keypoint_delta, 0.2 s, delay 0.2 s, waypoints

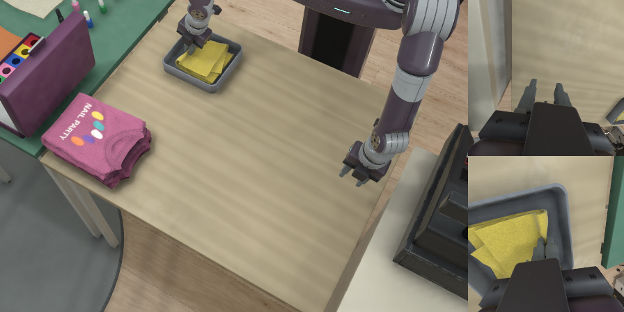R -142 1259 1078, -21 97 12, -82 -25 52, 7. L 299 1159 576, -15 98 9, -86 -18 48, 38. Base. Camera 1300, 0 88 48, 100 0 0

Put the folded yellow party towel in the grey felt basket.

R524508487455486525465480519 L500500500499500500499500500 B500501500
